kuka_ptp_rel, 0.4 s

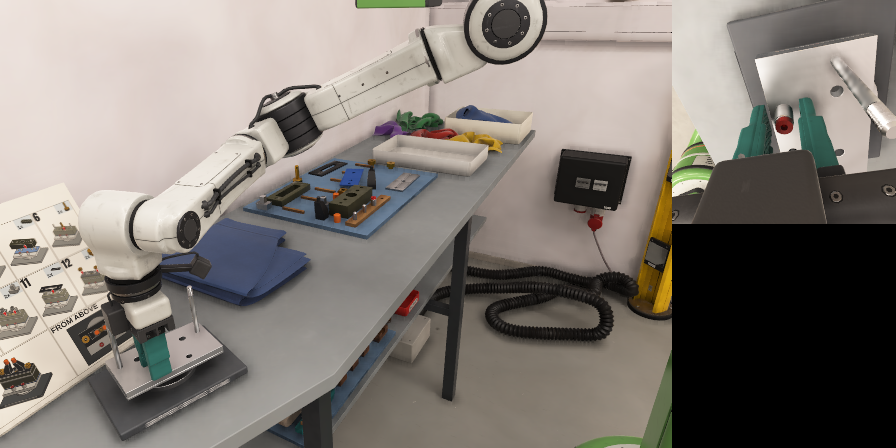R joints -18 66 -93 83 66 -85 32, 659 479 923, 0 -1 -100, 95 -32 0, 27. Torso joints 551. Base. Camera 139 822 1397, 47 -77 -42, -86 -51 -3

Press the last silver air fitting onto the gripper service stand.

PTP_REL {A1 0.46, A2 0.94, A3 0.99, A4 1.72, A5 0.75, A6 -1.66, A7 0.65}
GRIP(24.8)
